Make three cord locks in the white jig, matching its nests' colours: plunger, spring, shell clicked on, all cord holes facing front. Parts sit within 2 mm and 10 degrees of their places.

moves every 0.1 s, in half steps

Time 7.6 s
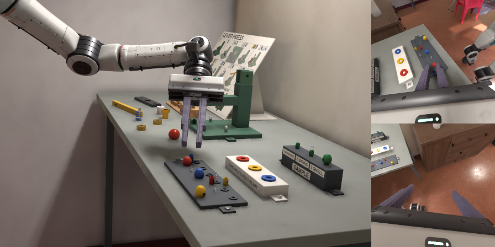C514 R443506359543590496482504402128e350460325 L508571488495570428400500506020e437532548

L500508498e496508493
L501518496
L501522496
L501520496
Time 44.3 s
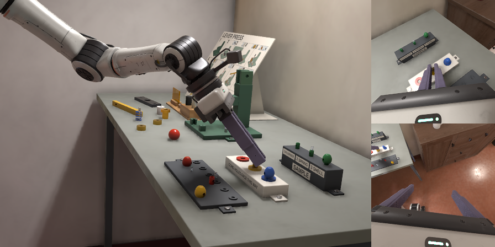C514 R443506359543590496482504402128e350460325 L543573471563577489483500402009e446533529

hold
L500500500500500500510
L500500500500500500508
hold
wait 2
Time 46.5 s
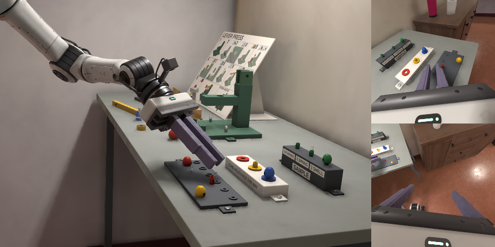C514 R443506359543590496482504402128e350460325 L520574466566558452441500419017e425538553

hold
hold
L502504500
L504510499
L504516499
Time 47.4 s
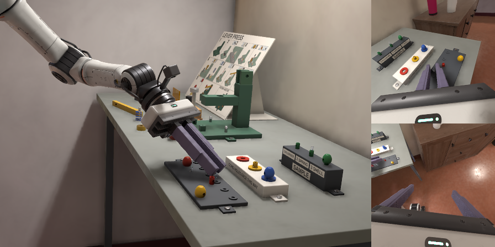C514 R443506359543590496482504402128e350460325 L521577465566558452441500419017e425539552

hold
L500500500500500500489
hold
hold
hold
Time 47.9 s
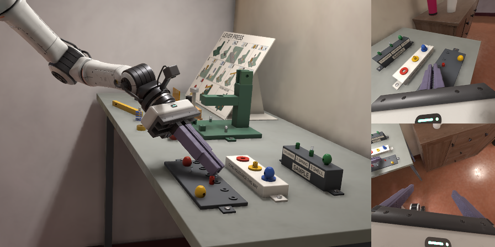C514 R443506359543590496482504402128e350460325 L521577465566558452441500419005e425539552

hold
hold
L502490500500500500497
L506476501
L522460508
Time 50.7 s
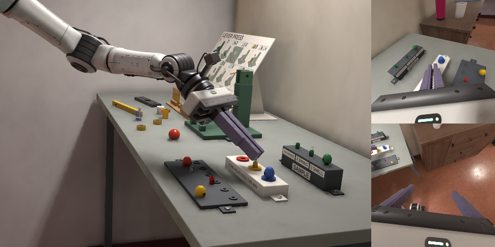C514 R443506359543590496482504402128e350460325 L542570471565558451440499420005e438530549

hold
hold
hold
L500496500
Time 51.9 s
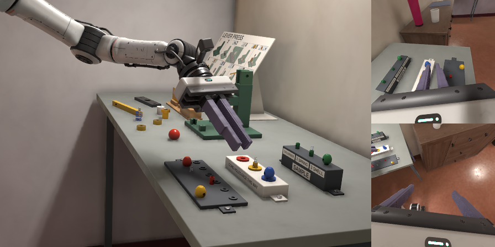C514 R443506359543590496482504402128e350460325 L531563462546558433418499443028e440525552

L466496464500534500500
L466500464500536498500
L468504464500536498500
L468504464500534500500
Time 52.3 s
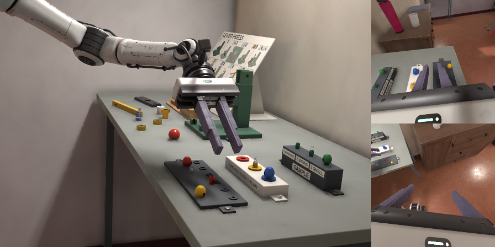C514 R443506359543590496482504402128e350460325 L524563454527557423406500467029e443526547

L468506464502534500500
L466510464502534500500
L466514464500534500500
L468518466500532500500
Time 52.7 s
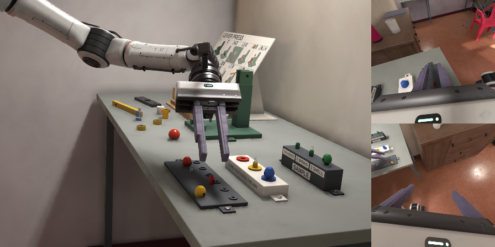C514 R443506359543590496482504402128e350460325 L517565446506557418400500492029e447526539

L473520467500528500500
L478522472500524500500
L486524482500516500500
L492520491
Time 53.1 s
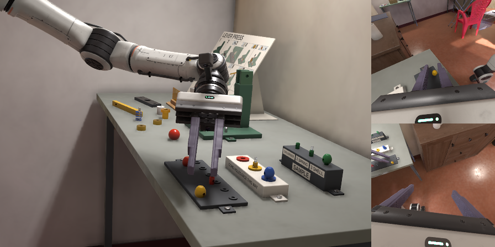C514 R443506359543590496482504402128e350460325 L512570440491557418401500510029e451526529

L497512496
L500504498500500500500
hold
hold
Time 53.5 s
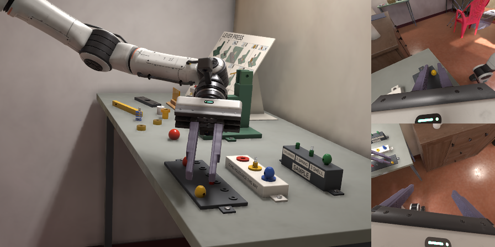C514 R443506359543590496482504402128e350460325 L511571440491557418401500511029e451526528

L502508498
L501518496
L499524496
L500522498
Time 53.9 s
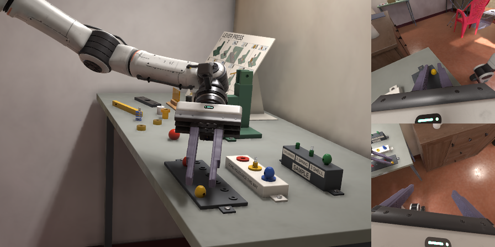C514 R443506359543590496482504402128e350460325 L511575439491557418401500511029e451527527

L500516498
L500510498
hold
hold
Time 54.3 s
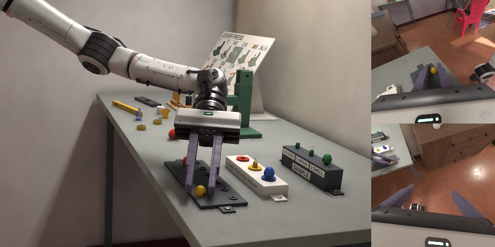C514 R443506359543590496482504402128e350460325 L511577439491557418401500511029e450528526

L500500500500500500485
hold
hold
hold
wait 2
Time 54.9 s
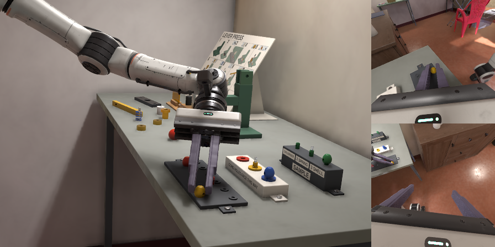C514 R443506359543590496482504402128e350460325 L511577439491557418401500511018e450528526

L505488503500496500500
L508476509500492500500
L518470517502482500500
L526470525500474500500
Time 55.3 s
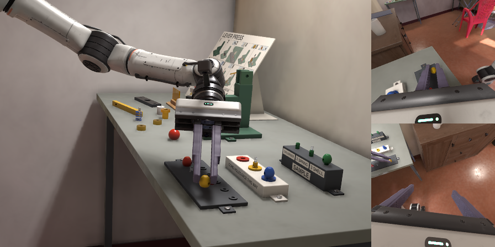C514 R443506359543590496482504402128e350460325 L514572441499558418400500501018e449527531

L528474529498468500500
L531480530498466500500
L531482530500466500500
L531484530500466500500
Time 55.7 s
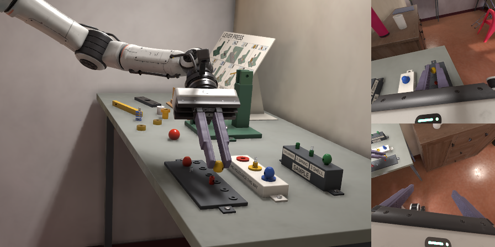C514 R443506359543590496482504402128e350460325 L521567448520558421403500475018e445527541

L531488530500466500500
L531492532500466500500
L531492532500466500500
L531492530500466500500
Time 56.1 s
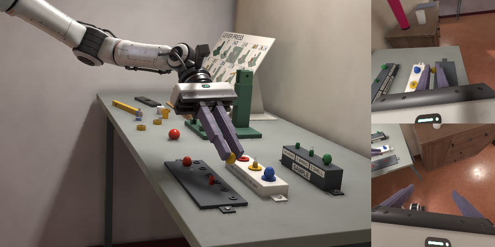C514 R443506359543590496482504402128e350460325 L528566455540558429413500451018e442526548

L531492530500466500500
L531494530500466500500
L531496532500464500500
L531498532500464500500
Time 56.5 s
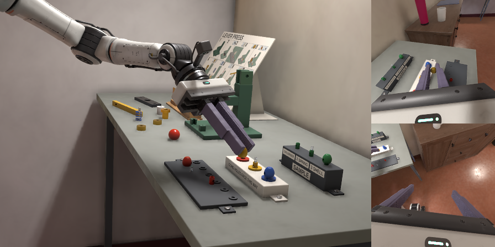C514 R443506359543590496482504402128e350460325 L534564462557558442429500430018e440525551

L531498532500466500500
L531502530498466500500
L528504529498470498500
L521506524500474498500
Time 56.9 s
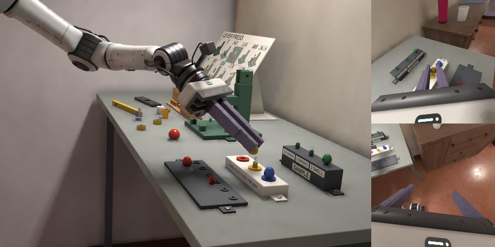C514 R443506359543590496482504402128e350460325 L541565469570557456447500415018e438529549

L513508516502482500500
L508510509500490500500
L505508503500496500500
hold
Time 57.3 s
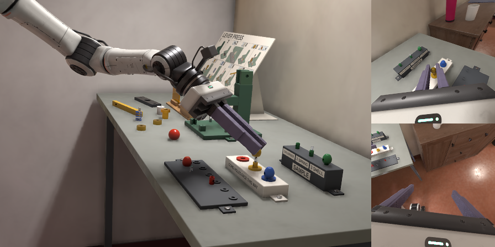C514 R443506359543590496482504402128e350460325 L542566470572557461453500412018e438532547

hold
hold
L500506502
L500512502500498498500
L500516502
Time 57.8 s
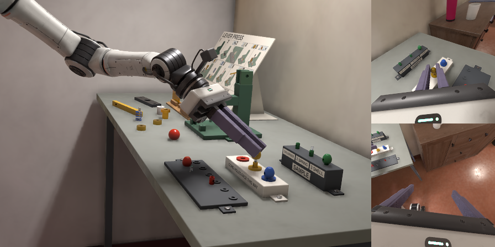C514 R443506359543590496482504402128e350460325 L542568471573557462454500411018e437533546

L500514500
L500510500
L500508500
hold
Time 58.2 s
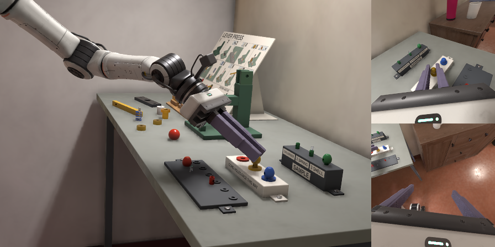C514 R443506359543590496482504402128e350460325 L542570471573556462454500411018e437534546

hold
hold
L500504500
L500508500
L500508500
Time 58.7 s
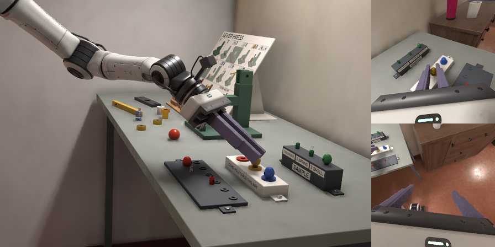C514 R443506359543590496482504402128e350460325 L542571471573556462454500411018e436534546

L500506500500500500510
L500504500500500500508
hold
hold
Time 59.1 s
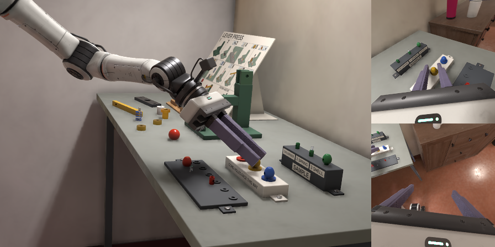C514 R443506359543590496482504402128e350460325 L542572471573556462454500411028e436535545

L500498500
L498492500
L498484500
L498482500
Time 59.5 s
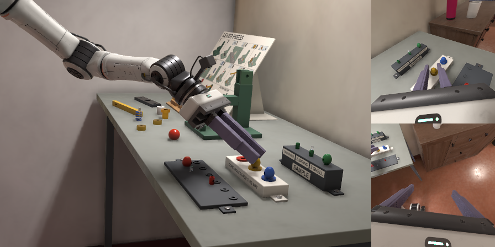C514 R443506359543590496482504402128e350460325 L542570471573556462454500411026e436534546

L498484500500500500487
L500488500
L500492500
hold
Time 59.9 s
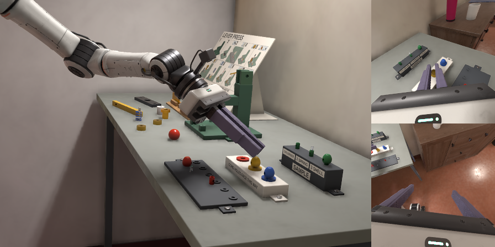C514 R443506359543590496482504402128e350460325 L542568471573556462454500411013e437533546

hold
L500500502500500500486
hold
L500502500
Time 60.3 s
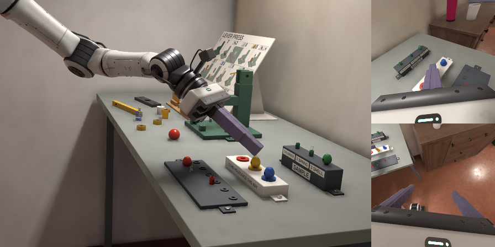C514 R443506359543590496482504402128e350460325 L542568471573556462454500411000e437533547

L500508500500500502500
L498516500
L496526503503500504500
L493544506504500509500
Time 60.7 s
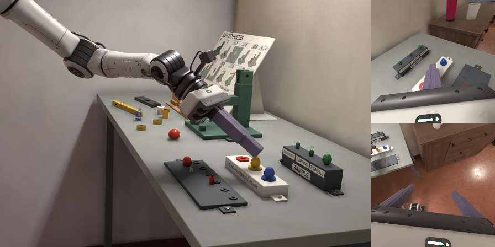C514 R443506359543590496482504402128e350460325 L542569471573556462454500411000e437534546

L489564508507498513500e503500495
L488578513510498516500e503502493
L487588515510498518500e500508492
L485596515
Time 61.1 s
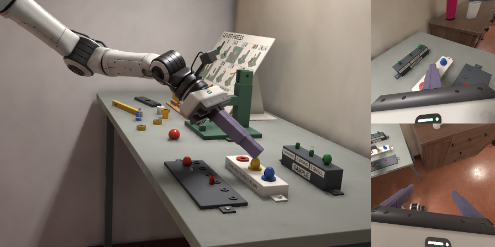C514 R442506359544590496482504402128e350460325 L542569471573557462453501412000e438533546

L483598516510498520500
L483594516510498520500
L488568511507498515500
L493538508504498511500
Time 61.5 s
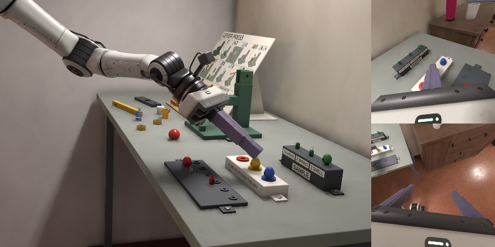C514 R442506359544590496482504402128e350460325 L542569471574556462453501412000e437533547

L498514502502498508500
L502494500500500502500
L502490498
L502490498
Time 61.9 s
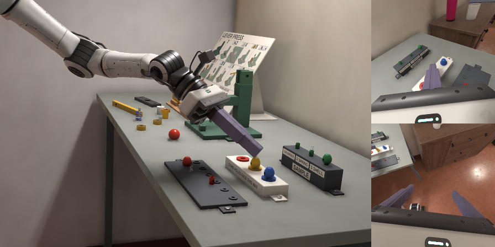C514 R443506359543590496482504402128e350460325 L542568471573556462454500411000e437533547

hold
hold
L496494499500504500520
L489488496500510500500
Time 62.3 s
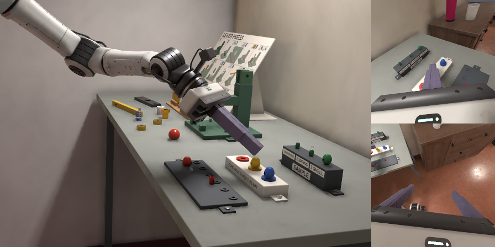C514 R443506359543590496482504402128e350460325 L541567471573557461452500412000e437533547

L482488492502522502500
L477494486502532502500
L474496485502534502500
L472500485502536502500
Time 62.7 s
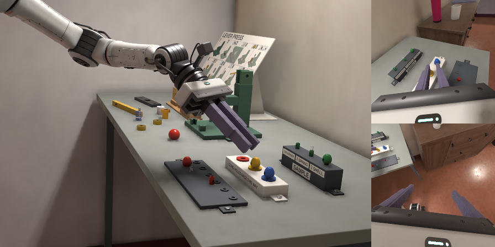C514 R443506359543590496482504402128e350460325 L537565468563558448435501424020e438526553

L472502485502538502500
L472504483502538502500
L472506483502538502500
L474504481502538502500
